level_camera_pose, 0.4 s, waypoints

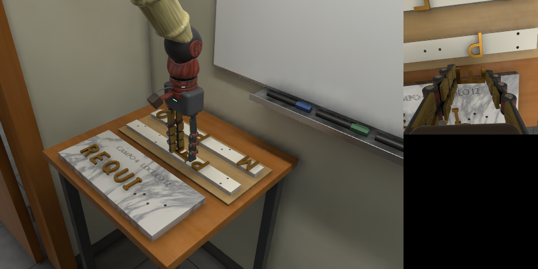R -32 539 730, 0 100 -1, 67 -1 -74, 49. Camera 633, 1 56 83, 100 -2 0
R492635432500600499567499426049

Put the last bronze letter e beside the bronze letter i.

R482635424499600499489499401036
